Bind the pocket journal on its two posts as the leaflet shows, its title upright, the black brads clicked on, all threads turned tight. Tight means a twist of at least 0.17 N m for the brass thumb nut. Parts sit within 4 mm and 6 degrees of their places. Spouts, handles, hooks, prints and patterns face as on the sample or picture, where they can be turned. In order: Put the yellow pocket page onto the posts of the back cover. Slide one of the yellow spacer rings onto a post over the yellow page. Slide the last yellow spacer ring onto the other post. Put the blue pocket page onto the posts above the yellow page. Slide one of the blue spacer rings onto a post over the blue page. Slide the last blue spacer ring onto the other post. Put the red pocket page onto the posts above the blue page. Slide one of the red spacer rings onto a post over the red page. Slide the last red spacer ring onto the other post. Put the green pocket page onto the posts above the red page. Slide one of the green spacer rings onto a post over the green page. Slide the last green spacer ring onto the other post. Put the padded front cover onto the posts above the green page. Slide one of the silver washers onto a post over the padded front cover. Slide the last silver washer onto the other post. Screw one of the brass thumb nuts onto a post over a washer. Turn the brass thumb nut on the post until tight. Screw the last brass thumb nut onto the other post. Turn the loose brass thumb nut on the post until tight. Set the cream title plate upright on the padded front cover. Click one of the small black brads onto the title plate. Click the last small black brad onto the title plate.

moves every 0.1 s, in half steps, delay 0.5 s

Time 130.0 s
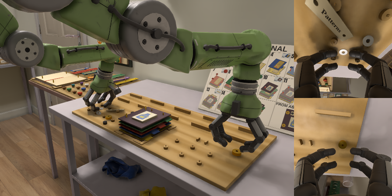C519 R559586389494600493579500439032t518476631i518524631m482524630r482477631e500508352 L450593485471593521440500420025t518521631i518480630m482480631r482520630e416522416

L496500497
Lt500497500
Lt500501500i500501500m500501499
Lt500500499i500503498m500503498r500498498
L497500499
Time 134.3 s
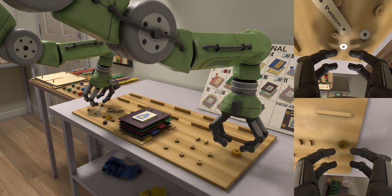C519 R559586389494600493579500439032t518476631i518524631m482524630r482477631e500508352 L449589485471593522440500420025t518521631i518480631m482480631r482520631e415521415

Lt500494500i500505500m500505500r500495500
hold
Lm500505500r500495500
Lt500497500i500505500m500505500r500495500
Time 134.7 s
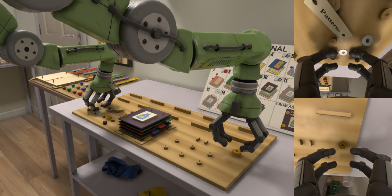C519 R559586389494600493579500439032t518476631i518524631m482524630r482477631e500508352 L450593485471593522440500420025t518521630i518480630m482480631r482520631e416522416

hold
Lt500498501
Lt500501499i500502499m500502498r500498498
Lm500502498r500498498
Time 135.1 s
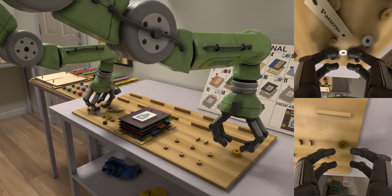C519 R560586389494600493579500439032t518476631i518524631m482524630r482477631e500508352 L450593485471593522440500420017t518516630i518483630m482484631r482516631e416522416

L497500499t500499499i500504499m500504499r500496499
L497494499
L503486496m500502500r500498500
L511478492t500498500i500502500
L525472480t500499501i500499501m500497501r500503501
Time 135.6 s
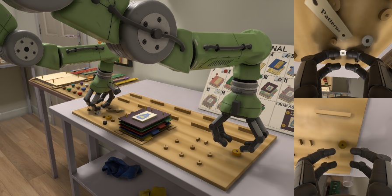C519 R559586389494600493579500439032t518476631i518524631m482524630r482477631e500508352 L450593485471593522440500420012t518514631i518486631m482488630r482512631e415522416

L542466468
L561462456m500497501r500503501
L560468459
L532484476
